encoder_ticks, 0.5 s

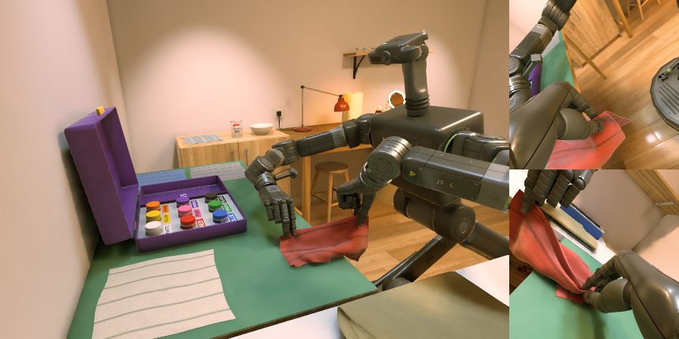R joints 87 25 -75 83 122 -44 -55, 553 77 31, 0 50 -87, 1 87 50, 0, tips 17 38 125, 26 50 126, 4 48 125, -10 41 58, -21 40 52. L joints 108 64 -84 126 115 -63 -31, 387 143 66, 0 -1 -100, 0 100 -1, 0, tips 16 -40 126, 18 -54 127, 7 -45 62, -10 -43 56, -22 -42 51. Torso joints 131. Base. Camera 844 733 440, -28 -91 -31, -95 31 -4
3038,2336,1197,2987,3442,1543,1421,0,17,38,125,26,50,126,4,48,125,-10,41,58,-21,40,52,3274,2771,1092,3480,3355,1330,1698,0,16,-40,126,18,-54,127,7,-45,62,-10,-43,56,-22,-42,51,131,0,0,2048

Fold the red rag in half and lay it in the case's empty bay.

3055,2330,1188,2985,3434,1538,1442,0,18,65,114,20,37,120,5,38,119,-10,43,56,-21,41,52,3274,2771,1092,3480,3355,1330,1697,1,16,-55,122,18,-40,121,7,-45,63,-10,-42,56,-21,-41,51,131,0,0,2048
